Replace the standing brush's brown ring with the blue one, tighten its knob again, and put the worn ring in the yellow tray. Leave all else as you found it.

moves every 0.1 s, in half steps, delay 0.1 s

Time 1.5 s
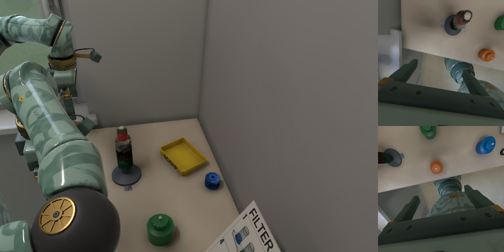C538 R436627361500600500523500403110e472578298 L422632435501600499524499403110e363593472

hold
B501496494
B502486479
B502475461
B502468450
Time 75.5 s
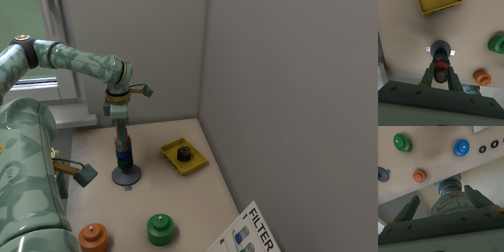C538 R445626334500600500507500400110e470578266 L456655434500600500507500400031e388600457

L499502501500610497500
L499502501499608499500
L499502501500608500500
L499502501500610497500
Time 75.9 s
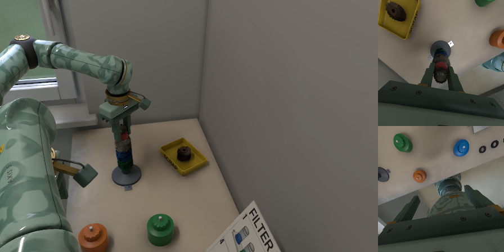C538 R445626334500600500507500400110e470578266 L456655434500600500435500424030e388600457

L500502503500610497500
L500502503501608499500
L500502503501608499500
L500502503500610497500
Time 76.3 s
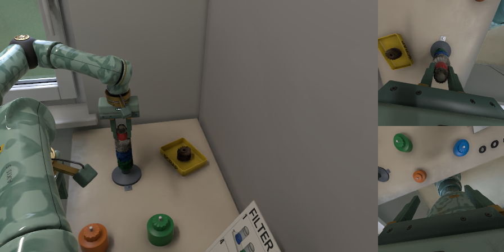C538 R444626334500600500507500400110e470578266 L455655434500600500400500492030e388600457

L500502503500608497500
L500502503500610497500
L503502503500610497500
L501502501500610497500
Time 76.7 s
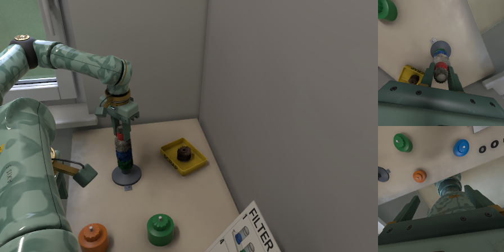C538 R445626334500600500507500400110e470578266 L455655434499600500418499557030e388600457

L501502501499608496500
L501502501497608497500
L503502500497610497500
L503502500497610497500
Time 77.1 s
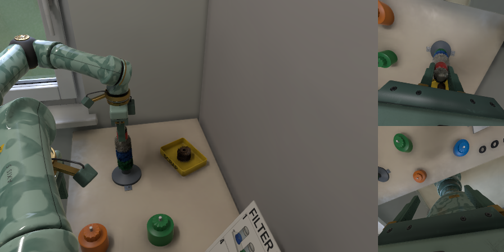C538 R444626334500600500507500400110e470578266 L455655434499600501491499600030e388600457

L503502500497602497500
L501502499497566497500
hold
hold
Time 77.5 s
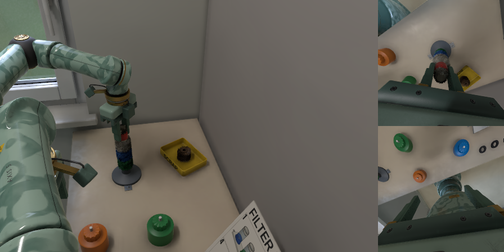C538 R444626334500600500507500400110e470578266 L455655434500600501546499589030e388600457

hold
L501502499497500500514
hold
hold
hold
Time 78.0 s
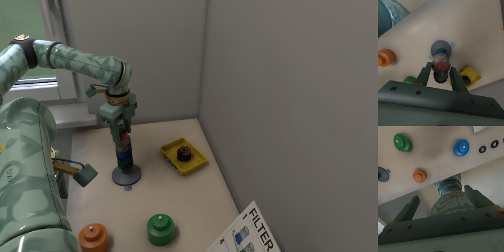C538 R445626334500600500507500400110e470578266 L455656434500600501547500588044e388600457

L499498499500478500500
L500498500500436500500
L500500500500404500500
L500498500500392500500
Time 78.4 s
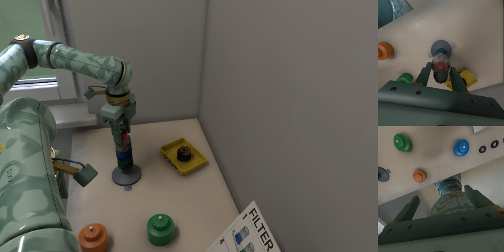C538 R445626334500600500507500400110e470578266 L455656434500600500529500596044e388600457

L499498499500390500500
L499498499499390501500
L499500499500390503500
L500498500501392501500
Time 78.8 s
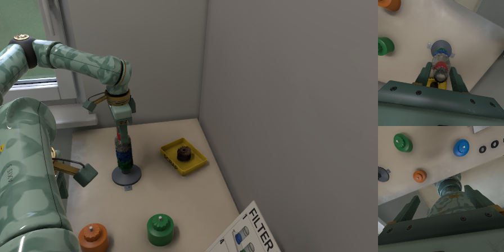C538 R445626334500600500507500400110e470578266 L455655434500600500452500588044e388600457

L500498500501390501500
L500498500500390500500
L499500499500392500500
L499500499500392500500
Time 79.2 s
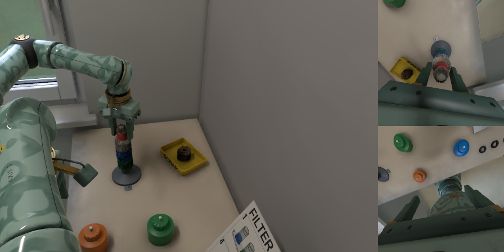C538 R445626334500600500507500400110e470578266 L456655434500600500404500527044e388600457

L500498500499390501500
L500498500499392501500
L500498500500390503500
L499498499501392501500
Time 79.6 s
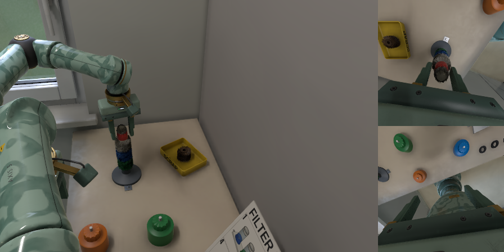C538 R445626334500600500507500400110e470578266 L456655434500600500413500451044e388600457

L499500499500392500500
L499500499500390500500
L500498500499390501500
L500498500499390501500
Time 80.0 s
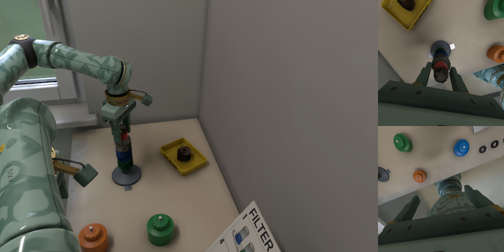C538 R445626334500600500507500400110e470578266 L456655434500600501473501404044e388600457

L500498500500390500500
L499498499501392501500
L499498499500392503500
L500500500499392501500
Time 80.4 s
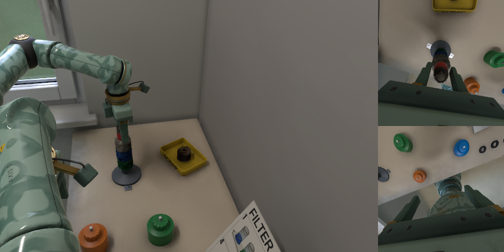C538 R445626334500600500507500400110e470578266 L456655434500600501550501414044e388600457

L500500500500392500500
L499498501500392500500
L499498499500416500500
L499498499500456500500
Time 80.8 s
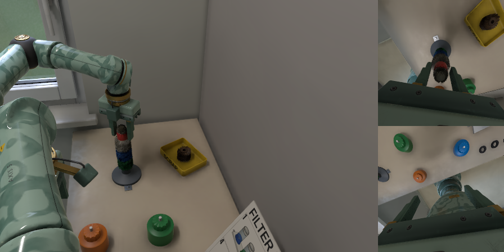C538 R445626334500600500507500400110e470578266 L456655434500600500597500474044e388600457

hold
hold
L500500500500502500460
L500500500500502500460
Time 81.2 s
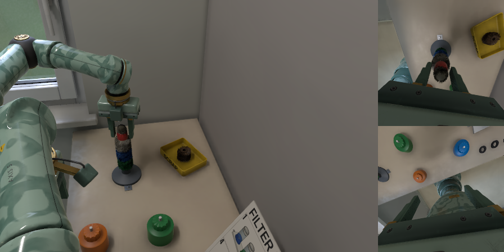C538 R445626334500600500507500400110e470578266 L456655434500600500600500494044e388600457

L500500500500500500460
L500500500500500500490
L500500500500508500490
L500500500500544500490
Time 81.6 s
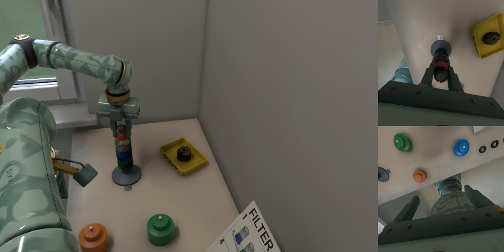C538 R445626334500600500507500400110e470578266 L456655434500600500600500493030e388600457

L500500500501584499500
L500500500501604499500
L500500500500608500500
L500500500500610497500
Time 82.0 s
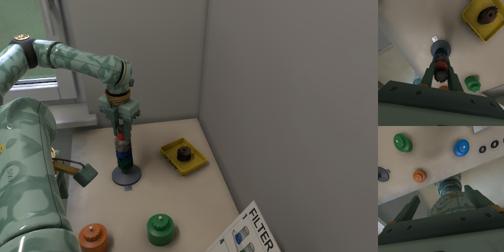C538 R445626334500600500507500400110e470578266 L456655434500600500584501446030e388600457

L500500500500608497500
L500500500499610499500
L500500500499608499500
L500500500499608499500
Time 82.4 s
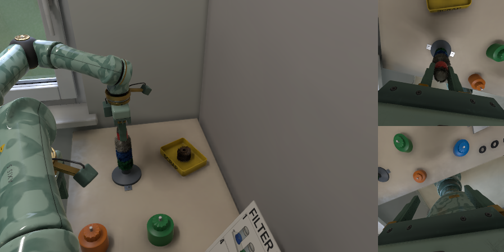C538 R445626334500600500507500400110e470578266 L456655434499600501521501402030e388600457

L500500500499610499500
L500500500499610499500
L500500500499610499500
L500500500499608499500
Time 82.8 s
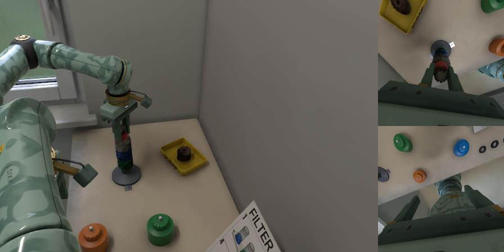C538 R445626334500600500507500400110e470578266 L456655434499600501445501417030e388601457

L500500500499610499500
L500500500499608499500
L500500500499608499500
L500500500497608500500
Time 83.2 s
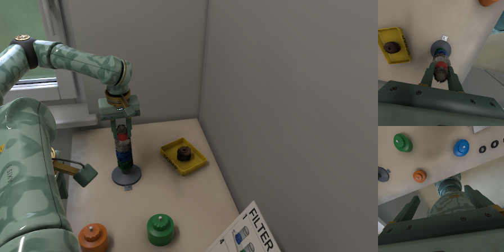C538 R445626334500600500507500400110e470578266 L456655434500600502402500481030e388600457

L500500500497608500500
L501500501499608499500
L501500501499610499500
L501500501499608499500
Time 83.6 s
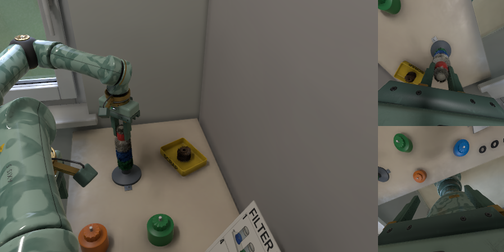C538 R445626334500600500507500400110e470578266 L455655434500600501417499556030e388600457

L501500501499608499500
L501500501499608499500
L501500501499608499500
L501500501499608499500
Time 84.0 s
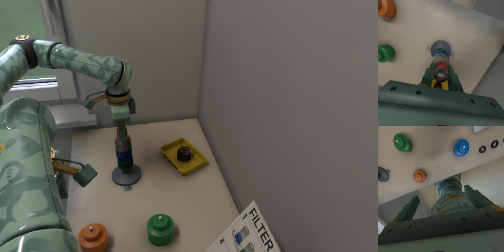C538 R445626334500600500507500400110e470578266 L455655434500600501472498596030e388600457

L501500501499602499500
L500500500499566499500
L501500499497526500500
hold
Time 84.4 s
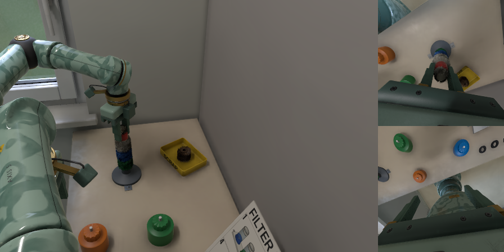C538 R445626334500600500507500400110e470578266 L455655434500600502546499589030e388600457

hold
L500500500497498500515
hold
hold
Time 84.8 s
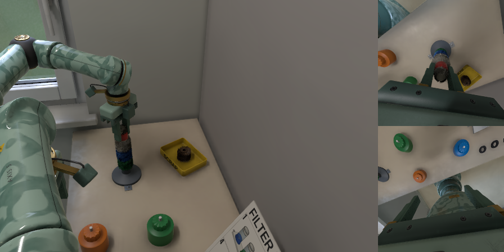C538 R445626334500600500507500400110e470578266 L456655434500600502548499588042e388600457

hold
L500498500500494500500
L500498500500456500500
L501500499500416500500
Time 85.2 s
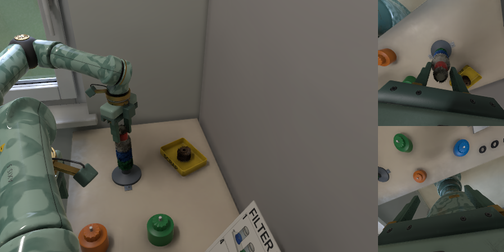C538 R445626334500600500507500400110e470578266 L456655434500600501547499588045e388600457

L499500499500396500500
L499498499500392500500
L499498499500390500500
L499500499499390501500
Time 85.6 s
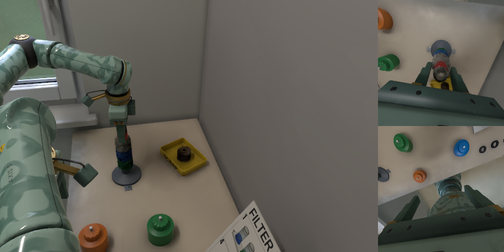C538 R445626334500600500507500400110e470578266 L456655434500600501481499598045e388600457

L500500500499390501500
L500498500501392501500
L500498500501390501500
L499500499500390500500
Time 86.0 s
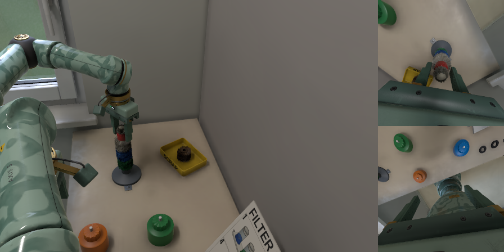C538 R445626334500600500507500400110e470578266 L456655434500600500423500563045e388600457

L499500499499392501500
L499498499499392501500
L500498500500392503500
L500500500501392501500
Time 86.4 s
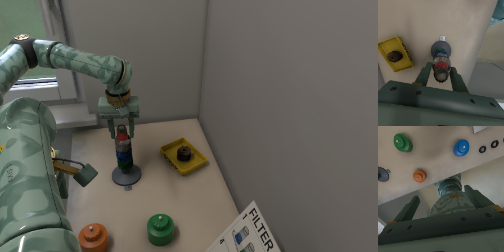C538 R445626334500600500507500400110e470578266 L456655434500600500402500479045e388600457

L500500500500390500500
L500498500500390500500
L499498499499390501500
L499500499499390501500
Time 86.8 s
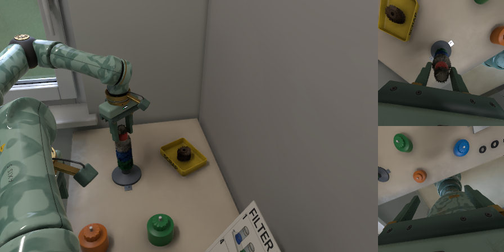C538 R445626334500600500507500400110e470578266 L456655434500600501446501416045e388600457

L500500500501390501500
L500498500501390501500
L499498499500392500500
L497500500500392500500
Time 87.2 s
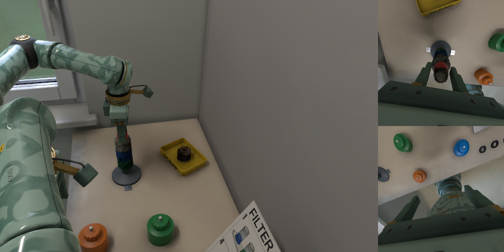C538 R445626334500600500507500400110e470578266 L456655434500600501522501403045e388601457

L497500500499392501500
L500498500499392501500
L501498499500392500500
L500500500500398500500
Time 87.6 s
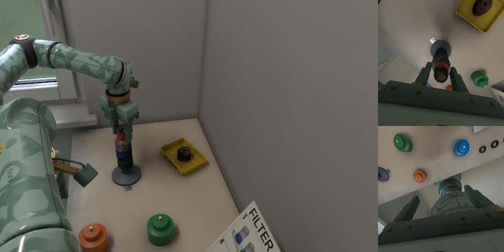C538 R445626334500600500507500400110e470578266 L456655434500600501585500447045e388600457

L499500499500436500500
L499498499500476500500
hold
L500498500500500500500
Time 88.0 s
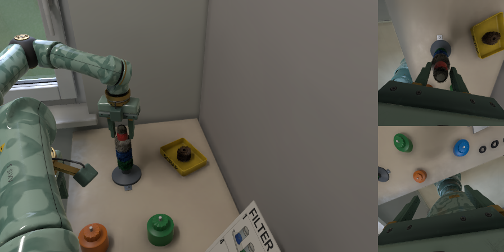C538 R445626334500600500507500400110e470578266 L456655434500600501600500493045e388600457

hold
L500500500500500500460
L500500500500500500460
L499500499500500500460
L501498499500500500490
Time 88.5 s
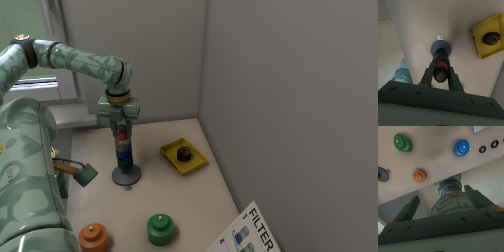C538 R444626334500600500507500400110e470578266 L456655434500600501600500493031e388600457

L501498499500508500490
L501500499500544500490
L501500499499584499500
L500500500500604497500
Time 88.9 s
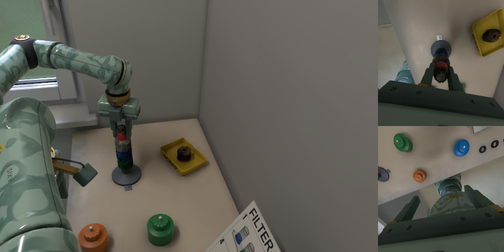C538 R444626334500600500507500400110e470578266 L456655434500600501598501481031e388600457

L500500500500610497500
L501500499500610497500
L501500499499608499500
L501500499499608499500
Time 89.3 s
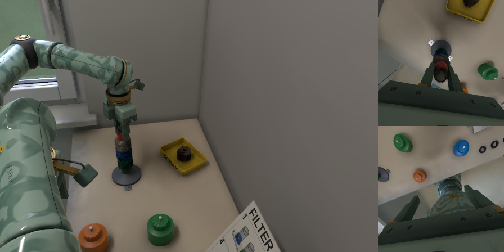C538 R445626334500600500507500400110e470578266 L456655434499600501557502418031e388601457

L500500500497608497500
L500500500497608497500
L500500500499608499500
L500500500499610499500
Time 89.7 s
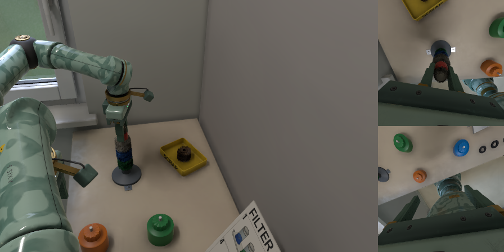C538 R445626334500600500507500400110e470578266 L456655434500600502491501400031e388600457

L500500500499608499500
L500500500499610499500
L501500501499610499500
L501500501499610499500
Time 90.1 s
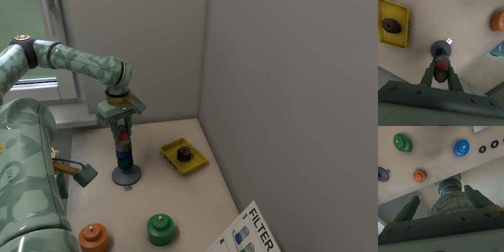C538 R445626334500600500507500400110e470578266 L456655434500600501417501444031e388600457

L501500501499610499500
L501500501499610499500
L501500501499610499500
L501500501500608497500
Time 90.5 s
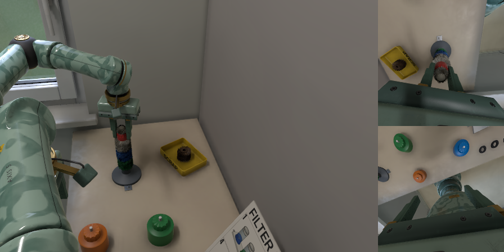C538 R445626334500600500507500400110e470578266 L456655434500600501402500520031e388600457

L501500501500610497500
L501500501500610497500
L501500501500610497500
L503500500499608499500
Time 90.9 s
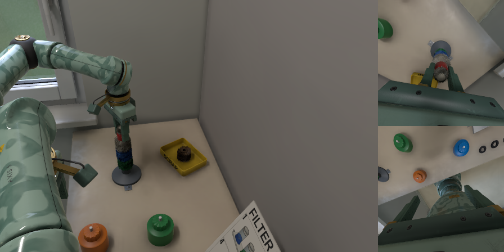C538 R445626334500600500507500400110e470578266 L456655434499600501446499584031e388600457

L503500500499610499500
L503500500497610497500
L503500500497602497500
L503500500497564497500
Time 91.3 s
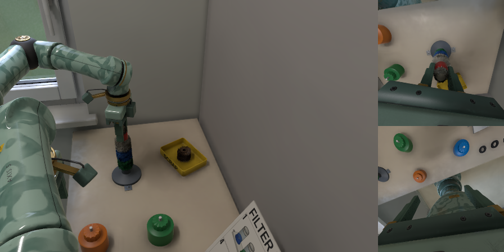C538 R444626334500600500507500400110e470578266 L456655434499600502521498598031e388601457

L503500500499526499500
hold
hold
L503500500499500499514
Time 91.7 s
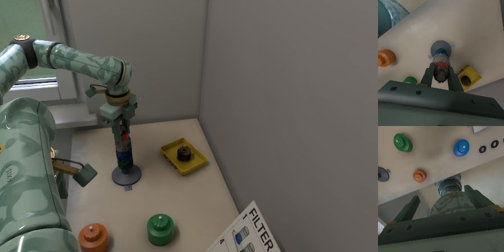C538 R444626334500600500507500400110e470578266 L456655434500600502548499588031e388600457

hold
hold
hold
L499498499499492501500
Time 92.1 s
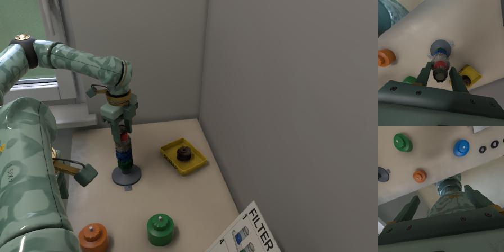C538 R445626334500600500507500400110e470578266 L456655434500600501549499587045e388600457

L499498499499456501500
L499498499500416500500
L499500499501394501500
L499500499500390500500
